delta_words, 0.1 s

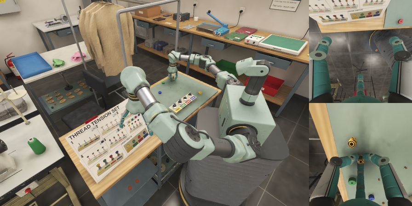R 147 837 1297, 0 100 0, 26 0 -97, 12, tips 0 -13 146, 13 7 147, -13 7 146. L -83 539 487, 0 100 0, 33 0 94, 142, tips 0 82 147, 71 -41 147, -71 -41 147. Base. Camera 1664, -2 66 75, 100 3 0

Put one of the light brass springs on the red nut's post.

R right 1 up 15 near 2 cw 1 close 12t500510495i487491492m511493494 L right 0 tipaway 0 B500500500
